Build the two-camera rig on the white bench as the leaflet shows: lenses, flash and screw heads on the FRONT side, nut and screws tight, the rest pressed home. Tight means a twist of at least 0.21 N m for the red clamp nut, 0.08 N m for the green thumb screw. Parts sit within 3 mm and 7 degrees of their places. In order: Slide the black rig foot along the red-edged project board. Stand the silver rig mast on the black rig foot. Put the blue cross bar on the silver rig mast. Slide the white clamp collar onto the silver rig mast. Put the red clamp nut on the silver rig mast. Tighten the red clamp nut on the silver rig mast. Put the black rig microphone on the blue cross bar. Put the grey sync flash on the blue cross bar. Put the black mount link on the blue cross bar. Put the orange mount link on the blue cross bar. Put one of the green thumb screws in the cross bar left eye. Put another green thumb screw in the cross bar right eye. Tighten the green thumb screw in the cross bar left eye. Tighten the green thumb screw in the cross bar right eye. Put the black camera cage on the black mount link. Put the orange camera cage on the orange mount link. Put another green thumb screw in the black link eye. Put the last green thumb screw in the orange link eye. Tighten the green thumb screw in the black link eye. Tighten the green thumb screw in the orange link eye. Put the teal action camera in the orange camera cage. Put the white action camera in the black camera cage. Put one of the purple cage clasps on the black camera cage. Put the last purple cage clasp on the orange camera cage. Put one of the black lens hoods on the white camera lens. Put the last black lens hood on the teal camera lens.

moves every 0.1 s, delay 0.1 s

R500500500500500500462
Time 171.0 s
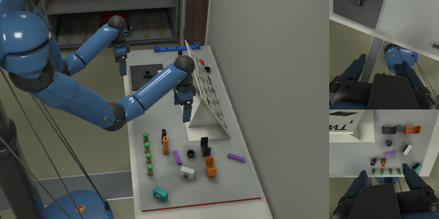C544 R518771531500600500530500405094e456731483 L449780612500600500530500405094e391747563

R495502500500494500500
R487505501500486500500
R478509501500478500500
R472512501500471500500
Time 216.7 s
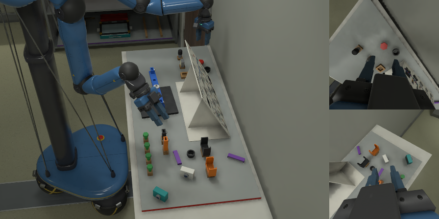C544 R499770515556573461442500418033e412773576 L550795688500600500572500431047e468736685

R499521500e503520498 L497520500e505514500
R499520500e503520498 L498519500e505514500
R499519500e504520497 L498518500e505513500
R499519499e504520498 L498519500e505513500
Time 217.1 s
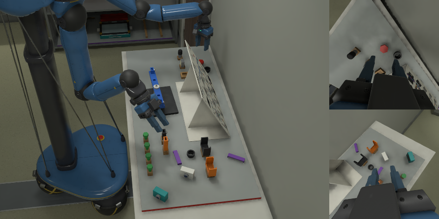C544 R499779515556573461442500418033e412782576 L550804688500600500572500431047e468745685

R499519499e504520498 L498519500e505513500
R498520500e503520498 L498519500e505514500
R498520500e503520498 L498518500e505514500
R499517500e505520497 L498516500e505514500
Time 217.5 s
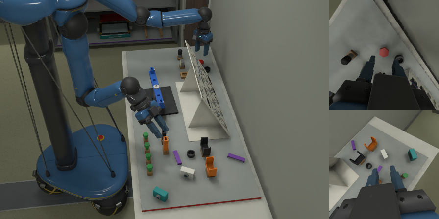C544 R499788515556573461442500418033e412791575 L550813688500600500572500431047e468754685

R499511500e507518496 L498511500e505512500
R499506500e505510497 L498506500e505504500
hold
hold
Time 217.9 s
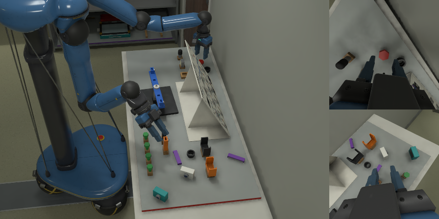C544 R499792515556573461442500418033e413798575 L550817688500600500572500431047e468761685

hold
hold
hold
L498514500500499500500
L498527500500498500500
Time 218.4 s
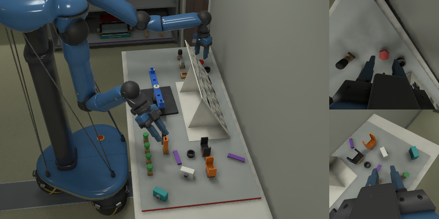C544 R499792515556573461442500418033e413798575 L550817688500600500572500431047e468761685

L498528500
L498521500
L497512500
hold
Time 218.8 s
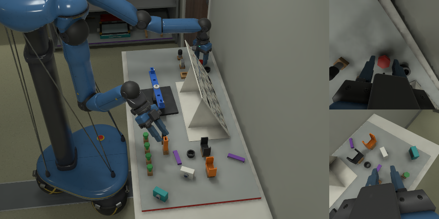C544 R499792515556573461442500418033e413798575 L550828688500600500574500432047e469760686

hold
L498499500500500500472
hold
hold
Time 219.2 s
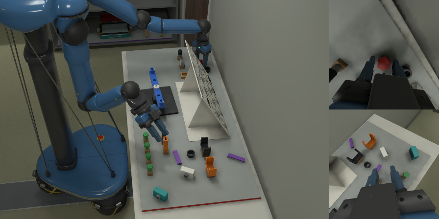C544 R499792515556573461442500418033e413798575 L550829688500600500574500432047e469760686

hold
hold
hold
hold
hold
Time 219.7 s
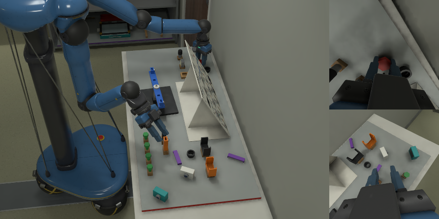C544 R499793515556573461442500418033e413798575 L550829688500600500574500432030e469760686

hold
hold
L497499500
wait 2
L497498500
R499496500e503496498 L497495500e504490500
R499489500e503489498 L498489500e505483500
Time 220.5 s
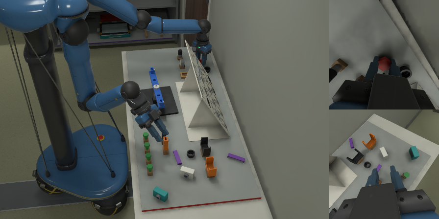C544 R499793515556573461442500418033e413798575 L550829688500600500574500432030e469760686

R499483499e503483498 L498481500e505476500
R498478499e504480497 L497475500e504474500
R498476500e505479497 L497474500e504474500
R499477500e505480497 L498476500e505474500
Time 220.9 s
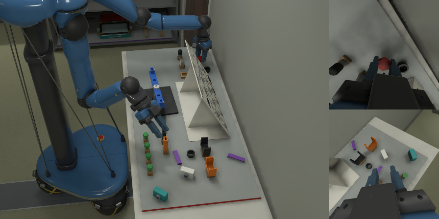C544 R499785515556573461442500418033e414791574 L550822688500600500574500432031e469754686

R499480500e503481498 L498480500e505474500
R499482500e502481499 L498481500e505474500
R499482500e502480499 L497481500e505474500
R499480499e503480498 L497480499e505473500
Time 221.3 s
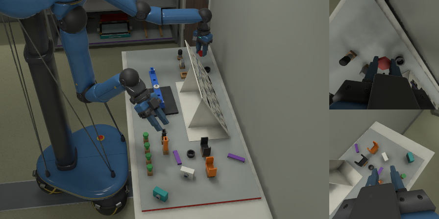C544 R499776515556573461442500418033e414783574 L550813688500600500574500432031e469746686

R499480499e503480498 L497479499e505473500
R498481500e503480499 L498479500e505473500
R498482500e502480499 L498481500e505473500
R499484500e501480500 L498484500e506472500
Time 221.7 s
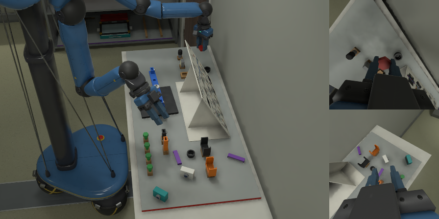C544 R499767515556573461442500418033e414774574 L550804688500600500574500432030e469737686

R499490500e499483501 L497489500e506474500
hold
hold
hold
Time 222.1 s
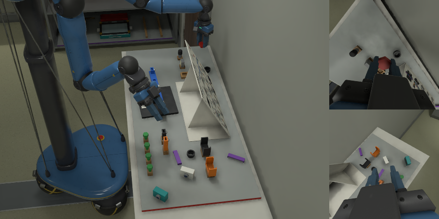C544 R499763515556573461442500418033e413767575 L550799688500600500574500432030e469730686

hold
hold
L483500495
L468501490
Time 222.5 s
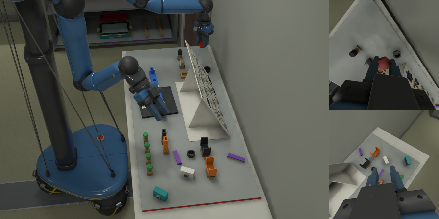C544 R499763515556573461442500418033e413768575 L550799688500600500574500432030e469730686

L456503485
L450503480
L447505475500497500500
L447505470500493501500
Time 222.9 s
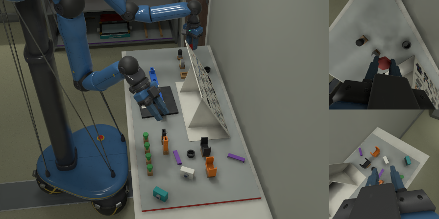C544 R499762515556573461442500418033e413768575 L533800682501600500574500432030e452748683

L450505465500488501500
L453504460500484501500
L459502454500479501500
L465500449500475500500
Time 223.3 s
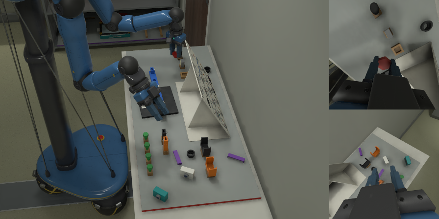C544 R499763515556573461442500418033e413768575 L512802667500600500584500446030e433760678

L473498445499472500500
L480496443499470500500
L486492441499468500500
L490489441499466500500
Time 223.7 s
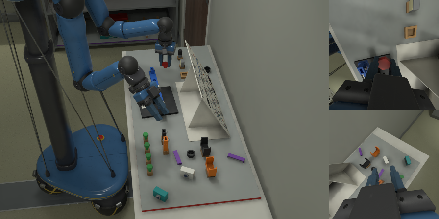C544 R499762515556573461442500418033e413768575 L500801644501600501599500484030e426762671

L490486442499467500500
L487484445499468500500
L483489455499476500500
L481498469500487500500
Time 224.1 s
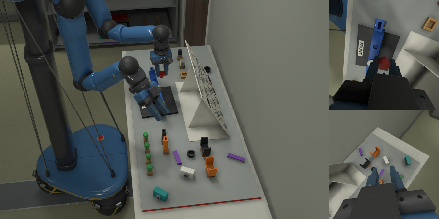C544 R499763515556573461442500418033e413768575 L496795618501600500594499534030e429758661

L485506484
L493512495
L498511500499500500500
hold
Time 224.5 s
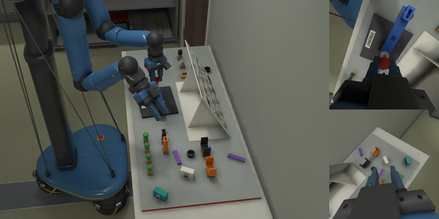C544 R499763515556573461442500418033e413768575 L490797609500600501589499545030e428758658

hold
hold
hold
hold
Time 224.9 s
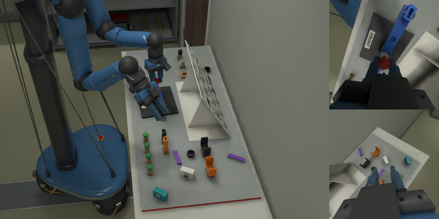C544 R499763515556573461442500418033e413768575 L490799610500600500589500545030e427758658

L499500500
L500500500
hold
hold
L499501500
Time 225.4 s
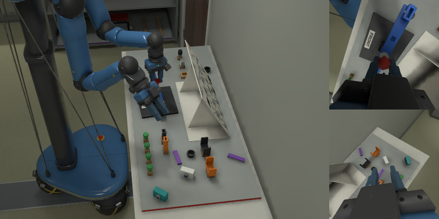C544 R499763515556573461442500418033e413768575 L490799610500600500589500545030e427758658

L499503501
L499506502
L498506501
L498505500
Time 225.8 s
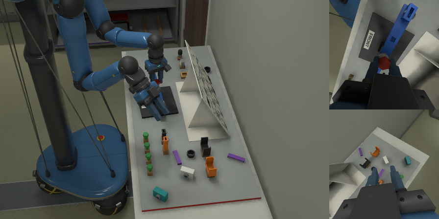C544 R499763515556573461442500418033e413768575 L490800610500600500589500545030e427758658

L499503500
hold
hold
hold
L499502500501524500500
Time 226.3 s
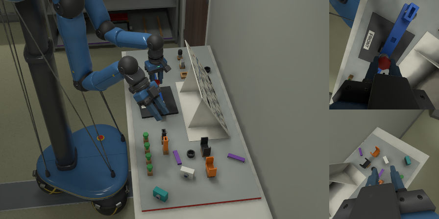C544 R499762515556573461442500418033e413768575 L490801610501600500589500545030e427758658

L499502500501547500500
L499502501500555500500
L499502501500557500500
L499502500501557500500
